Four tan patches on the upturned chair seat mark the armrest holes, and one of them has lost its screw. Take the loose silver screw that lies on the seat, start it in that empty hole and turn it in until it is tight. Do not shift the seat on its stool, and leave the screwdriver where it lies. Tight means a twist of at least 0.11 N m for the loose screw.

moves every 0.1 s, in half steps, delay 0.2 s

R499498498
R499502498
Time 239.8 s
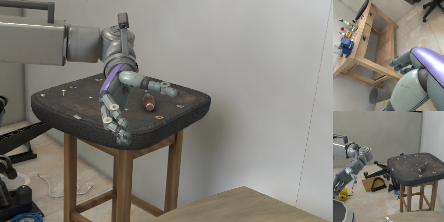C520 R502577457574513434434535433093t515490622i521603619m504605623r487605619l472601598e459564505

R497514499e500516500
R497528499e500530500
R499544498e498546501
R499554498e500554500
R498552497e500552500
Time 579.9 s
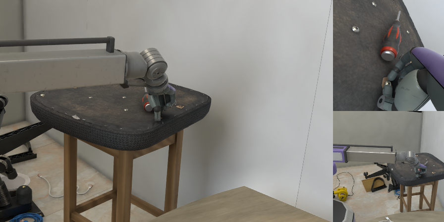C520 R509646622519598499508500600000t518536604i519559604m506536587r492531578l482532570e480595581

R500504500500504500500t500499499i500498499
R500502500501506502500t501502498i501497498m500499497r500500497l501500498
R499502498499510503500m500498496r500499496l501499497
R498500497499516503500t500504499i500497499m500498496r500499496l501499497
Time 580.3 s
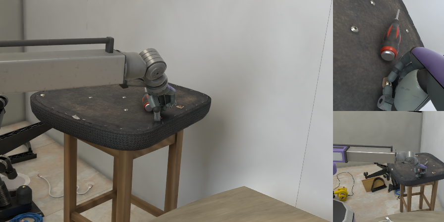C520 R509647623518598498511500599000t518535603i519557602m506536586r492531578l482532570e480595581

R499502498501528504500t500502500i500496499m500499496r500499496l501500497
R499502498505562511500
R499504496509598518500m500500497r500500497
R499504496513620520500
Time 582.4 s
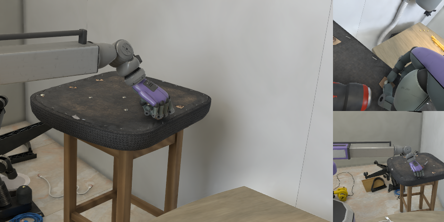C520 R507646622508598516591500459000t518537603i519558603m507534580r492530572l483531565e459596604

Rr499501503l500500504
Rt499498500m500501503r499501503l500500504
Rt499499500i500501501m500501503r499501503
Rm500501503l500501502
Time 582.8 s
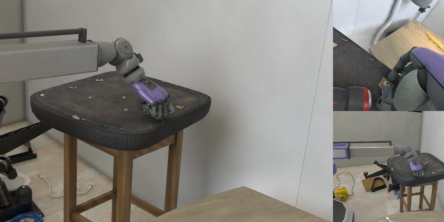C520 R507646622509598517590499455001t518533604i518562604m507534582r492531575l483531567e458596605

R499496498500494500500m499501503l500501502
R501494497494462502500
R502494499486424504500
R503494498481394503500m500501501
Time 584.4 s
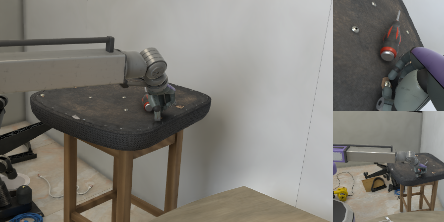C520 R509646622519598498507500600002t517532604i518563605m506536587r491531578l482532570e480595581

R499500498t500503500i500496499
Rt500505500i500495499
R499502498500502500500
R500502500500504500500t500503500i501495499
R499502498501504502500t500499500i501496499
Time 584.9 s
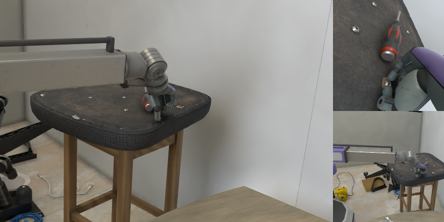C520 R509646622519598498508500600000t517536604i519559604m506536587r491531578l482532570e480595581

R499504498501504502500t500497500i500498500
R499504498501506502500t500502498i500498498m500500499r500500499
R499502498498510501500t501503498i501497498m500499496r500499496l501500498
R499502498499516503500t501504498m500498496l501499497
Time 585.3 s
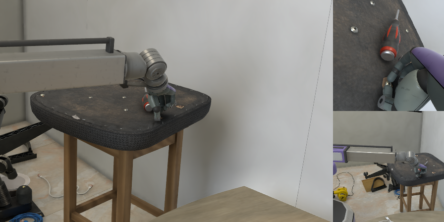C520 R509647622517598498512500599000t517536603i519557603m506536586r491531578l482532570e480595581

R499502498501528504500i501496498m500498496r500499496l501499496
R498502497505562511500t500501499m500498496r500499496l501500497
R498502497508598516500i500496499m500499496r500499496
R498502497513620520500r500499496
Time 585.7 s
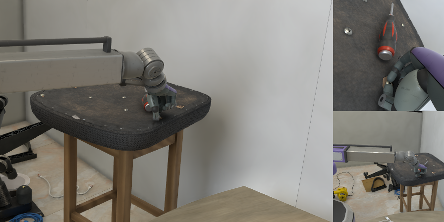C520 R509647622513599496532500595000t517537603i520557603m506534582r491530574l483531566e476595582

R497502495517626518500
R497502495521626513500t501502500
R496502493522628507500
R496502493523628502500
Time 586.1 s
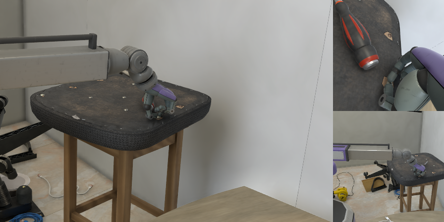C520 R508647622498600502591501541000t517537603i520557603m506534579r492530572l483531564e465595590

R494504494522620497500t500502499i500495498
R495502496514582496500
R497502495506536498500i501495498
R497502495
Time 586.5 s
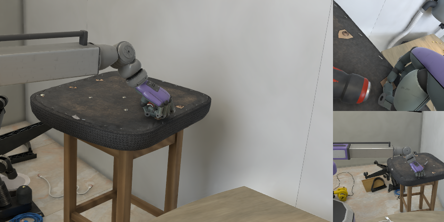C520 R508647623505599516595500469000t518538603i519557603m506534579r492530572l483531564e459596602

R497502495500502500500
hold
hold
R497498495500504500500i500497498m500500501r500500499
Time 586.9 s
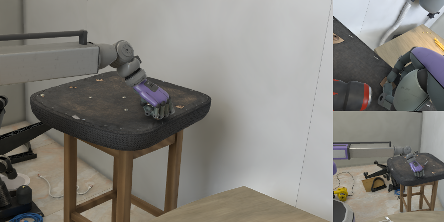C520 R508647622506598516594500465000t519538603i520557603m506534579r492530572l483531564e459596603

R497492495502508499500t499499501i500501500m500501503r500501502l500500502
R497490495502510499500t499496501i499505501m500502507r500501503l500500505
R498488497502510499500t499494502i499506501m500502507r500501503
R497490499502510499500m500501504r500501503
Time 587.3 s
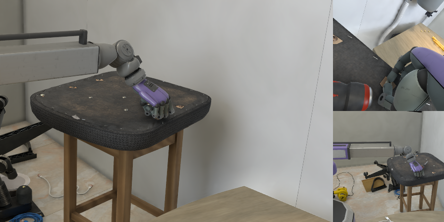C520 R507646622507598516592500460000t518536604i519560604m506535584r492531575l482531567e459596603

R498496501502510499500t499498500m500501502r500501503l500501502
Rl500501502
R499498498t500500499
hold
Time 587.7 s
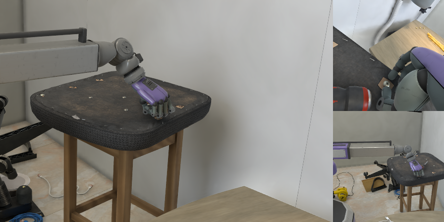C520 R507646622509598517590500456002t517532604i519563604m506536587r492532578l482532569e459596605

Rl500501501
hold
R500496500498480501500
R502494499491442504500
R503494498483408504500
R503496498477386501500
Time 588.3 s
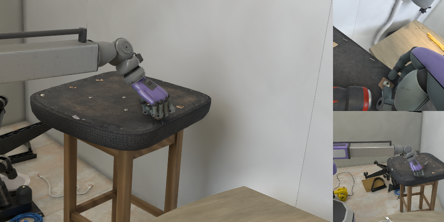C520 R507645622507598516593500463002t518532604i519563604m506536587r492532579l482533570e459595602

R502496499476376497500
R503496501477372491500
R503496501481372486500
R503500501486374483500
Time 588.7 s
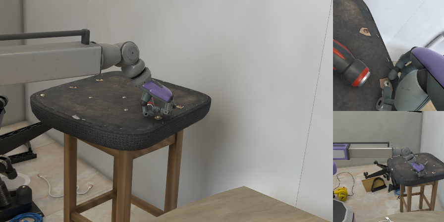C520 R507645622499600502593501538002t518532604i519563604m506536587r492532579l482533570e466593589

R502502499489378481500
R500506500492388481500
R500504500497416485500
R500502500500456493500
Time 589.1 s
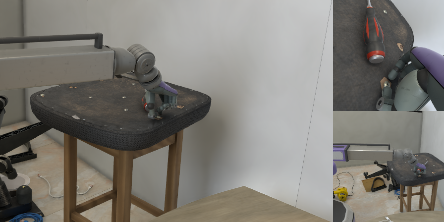C520 R508645622513599495535500594002t518532604i519563604m506536587r492532579l482533570e476594582

hold
hold
hold
Rt500504500i500497500
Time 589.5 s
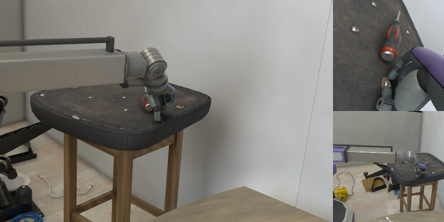C520 R509646622519598499508500600002t518532604i519563604m506536587r492532579l482533570e480595581

R499500498t500505500i500496500
R499502498500502500500i500496500
R499502498t500503500i501496499
R497502499500504500500t500498500i501496499
